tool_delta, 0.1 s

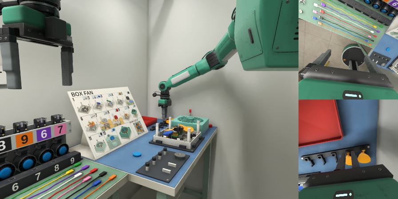R 109 281 1252, 0 100 0, 50 0 87, 18. L -204 13 359, 0 100 0, 30 0 96, 110. Base. Camera 336, 0 13 99, 100 -1 0

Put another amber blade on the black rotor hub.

R499499504 L500500500500500500500 B500500500
